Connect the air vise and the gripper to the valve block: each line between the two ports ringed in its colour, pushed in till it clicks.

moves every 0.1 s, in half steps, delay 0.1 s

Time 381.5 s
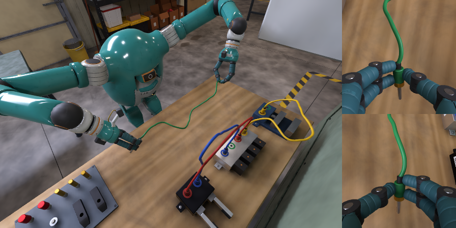C548 R455621323561578514557469424007t500488644i512512646m488513646e351573342 L551619406474587457423509564007t500512645i512488646m488488647e559565504

R573474504540526457500 L546474475457476518500
R577476506544530463500t500526485i500480490m500478489 L545478477456472515500
R579480506544532468500i500479490m500477489 L544480474456470515500
R586480509539532470500t500528483i500478489m500476488 L542484473459468512500
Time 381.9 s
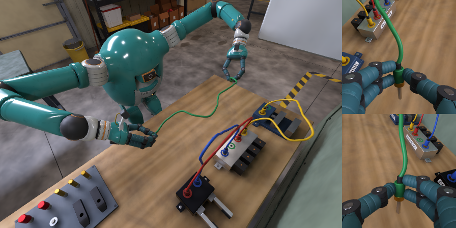C548 R472614324584551518532481407007t500488644i512512646m488513646e353574340 L561612400476564427411515544007t500512645i512488646m488488647e558570514

R591482509534532472500 L542486473462466511500
R579486506521530478500 L534490479469470508500
R562490506510526485500 L528494483477476504500
R553488507503522486500 L521494484480480501500
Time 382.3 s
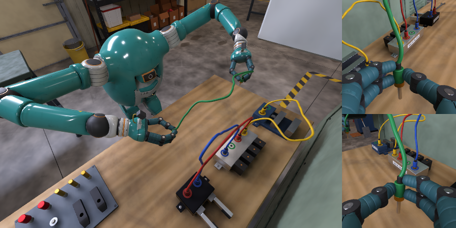C548 R489611325594533507508497400007t500488644i512512646m488513646e362575334 L570609395491543410403517518007t500512645i512488646m488488647e556573518

R557488509501522487500t500523488i500482492m500480491e558460483 L521496484482480502500
R574488509496532488500t500520490i500485493m500483492e586444481 L529496479480472503500
R590494506488544491500 L539496470474464505500
R602498507485552494500t500523488i500483492m500481491 L544496463471458502500
